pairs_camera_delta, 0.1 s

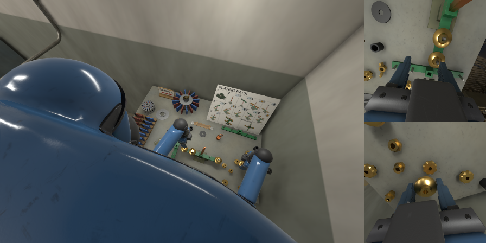R 390 271 793, 1 48 88, 52 -75 40, 47. L 26 135 830, 15 52 84, -33 83 -45, 60. Base. Camera 1752, 0 -48 -88

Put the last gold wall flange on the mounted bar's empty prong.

R: position x=-52 y=-18 z=-7 rotation rx=+0.0 ry=-2.0 rz=-2.7 grip=-10 | L: position x=+11 y=-32 z=+22 rotation rx=-2.6 ry=+6.4 rz=-3.4 | base forward=+0 left=+0 turn_left=+0.0
